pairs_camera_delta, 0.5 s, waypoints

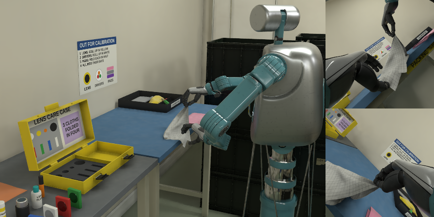R 131 -17 2042, -47 83 30, -87 -49 2, 0, tips 14 50 120, 23 49 123, 3 57 125. L 125 142 1880, -56 45 70, 44 87 -22, 45, tips 15 -17 124, 21 -77 125, 4 -77 125. Base. Camera 1462, 1 -97 -26

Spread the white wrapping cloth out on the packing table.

R: position x=+0 y=+0 z=+0 thumb thumb_x=+5 thumb_y=+15 thumb_z=-8 index index_x=-3 index_y=-12 index_z=-6 middle middle_x=+1 middle_y=-9 middle_z=-4 | L: position x=+14 y=+3 z=+28 rotation rx=+4.1 ry=-3.3 rz=+3.4 grip=+8 thumb thumb_x=+0 thumb_y=+5 thumb_z=+0 index index_x=+0 index_y=-4 index_z=+0 middle middle_x=+0 middle_y=-5 middle_z=+0 | base forward=+0 left=+0 turn_left=+0.0
